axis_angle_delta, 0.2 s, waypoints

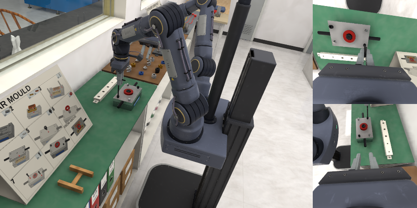R 393 -253 167, 0 70 -71, 100 0 0, 25. L 417 42 142, 0 0 -100, -2 100 0, 6. Base. Camera 45 984 724, 16 -81 -56, -95 -27 13

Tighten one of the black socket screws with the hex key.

right position: 0.0 0.0 0.0
left position: 0.1 -0.3 0.0; rotation: 0.00 0.00 1.00 29.4; gripper: 0.0
base: 0.0 0.0 0.0
